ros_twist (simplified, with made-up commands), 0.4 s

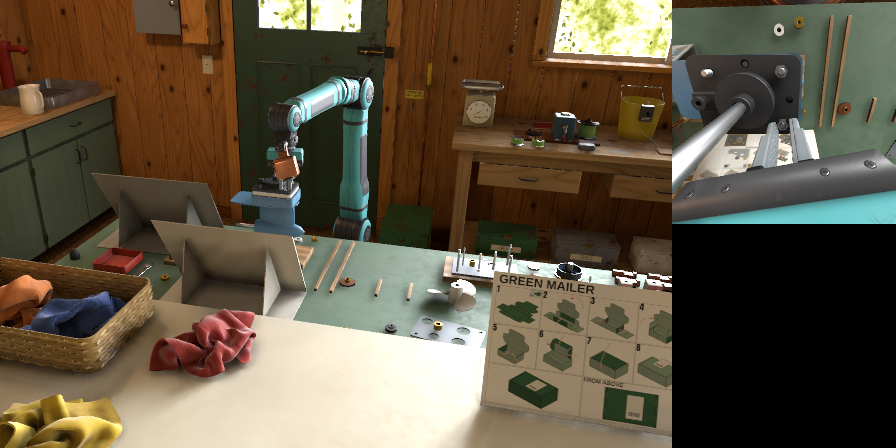R 609 -120 284, 0 0 -100, -21 98 0, 17. Base. Camera 2325 427 967, -89 -20 -41, -22 97 2

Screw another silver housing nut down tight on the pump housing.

twist: {linear: {x: -0.006, y: 0.007, z: 0.000}, angular: {x: -0.01, y: 0.00, z: 2.08}}
gripper: {position: 0.017}
cmd_vel: {linear: {x: 0.000, y: 0.000}, angular: {z: 0.000}}
